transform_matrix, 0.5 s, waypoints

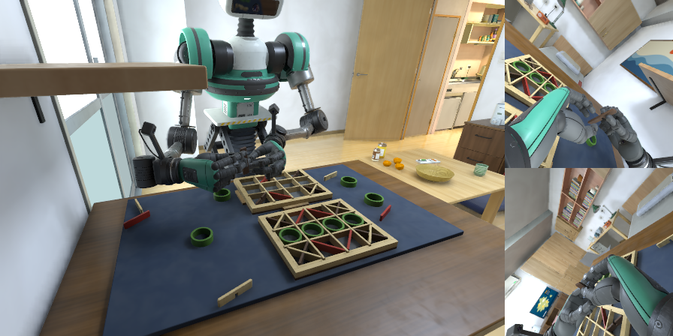R 519 -232 176, -12 99 7, 99 12 -1, 0, tips 15 39 124, 25 54 126, 7 55 125, -10 42 56, -22 42 51. L 510 -197 147, 28 -96 -9, -96 -28 4, 19, tips 15 -30 124, 24 -64 126, 7 -64 126, -10 -40 65, -22 -39 59. Base. Camera 1019 -441 384, -83 40 -40, 44 90 -1
right matrix: 0.017 0.993 -0.117 0.519 -0.071 0.118 0.991 -0.232 0.997 -0.008 0.072 0.176; gripper: 0.000; thumb: 0.015 0.039 0.124; index: 0.025 0.054 0.126; middle: 0.007 0.055 0.125; ring: -0.010 0.042 0.056; little: -0.022 0.042 0.051
left matrix: 0.067 -0.959 0.276 0.510 -0.074 -0.280 -0.957 -0.197 0.995 0.044 -0.090 0.147; gripper: 0.019; thumb: 0.015 -0.030 0.124; index: 0.024 -0.064 0.126; middle: 0.007 -0.064 0.126; ring: -0.010 -0.040 0.065; little: -0.022 -0.039 0.059
base: 0.000 0.000 0.000

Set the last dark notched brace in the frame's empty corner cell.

right matrix: -0.353 0.825 -0.442 0.486 -0.001 0.472 0.882 -0.215 0.936 0.311 -0.166 0.151; thumb: 0.017 0.058 0.118; index: 0.022 0.044 0.122; middle: 0.006 0.047 0.122; ring: -0.011 0.043 0.056
left matrix: 0.185 -0.946 0.268 0.550 -0.548 -0.325 -0.770 -0.116 0.816 -0.004 -0.579 0.127; gripper: 0.020; thumb: 0.015 -0.029 0.124; middle: 0.007 -0.065 0.126; ring: -0.010 -0.040 0.066; little: -0.021 -0.039 0.059
